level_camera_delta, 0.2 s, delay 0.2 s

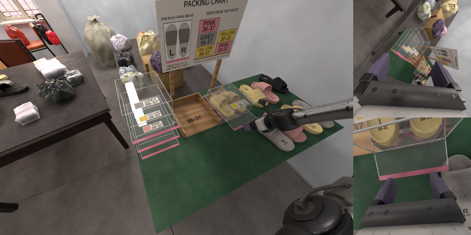R 408 549 386, -21 85 48, 91 -1 42, 77. L -339 6 105, -6 76 65, 45 -56 70, 94. Base. Head -36 52. Camera 660, 0 79 62, 100 0 0

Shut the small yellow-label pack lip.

R507498483506500503500 L500500500500500500500 E500501
